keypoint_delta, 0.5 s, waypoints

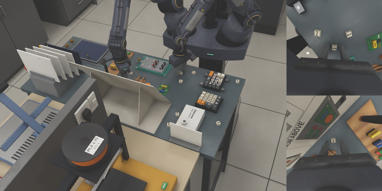R -212 1070 1132, 0 100 0, -40 0 92, 36. L 81 1090 1170, 1 100 0, -82 1 -57, 36. Camera 1106, -8 73 68, 99 11 0

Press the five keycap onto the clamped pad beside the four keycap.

R500500500501500500500500500 L500502500521501515478501485
